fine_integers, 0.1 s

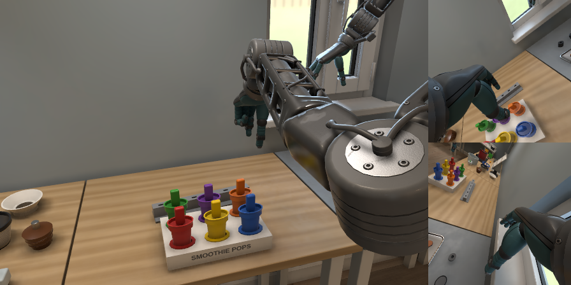R 355 -379 293, 0 0 -100, 91 42 0, 96, tips 15 -12 123, 21 106 124, 4 106 125, -13 107 122. L 456 124 273, 1 1 -100, -63 78 0, 36, tips 15 -11 124, 15 -81 125, 6 -44 74, -10 -40 66. Base. Camera 235 801 568, 40 -83 -40, -91 -42 -4
35478,-37930,29322,-16941,-26420,11,9600,1495,-1204,12306,2111,10565,12424,396,10633,12532,-1253,10669,12162,45582,12370,27259,-10461,29519,126,3615,1512,-1150,12441,1514,-8150,12547,610,-4380,7401,-980,-4018,6598,0,0,0

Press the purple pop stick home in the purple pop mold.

done
